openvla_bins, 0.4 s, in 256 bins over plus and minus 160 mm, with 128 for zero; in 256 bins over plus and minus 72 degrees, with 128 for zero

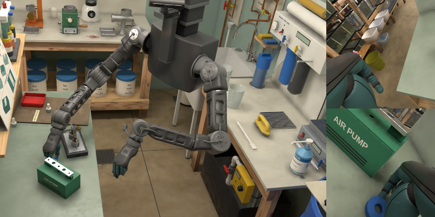R -555 262 1923, -12 83 55, -33 49 -81, 25, tips 15 19 124, 15 73 125, 6 45 63, -10 43 56. L -188 282 1656, -12 84 54, 54 -40 74, 16, tips 15 -25 124, 15 -69 126, 7 -43 74, -10 -40 66. Base. Camera 1342, 12 -83 -54

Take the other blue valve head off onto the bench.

129 128 128 128 128 128 90 128 122 128 128 135 128 128 128 132 128 127 132 128 128 128 128 128 128 41 128 128 128 128 128 128 128 128 128 128 128 128 128 128 128
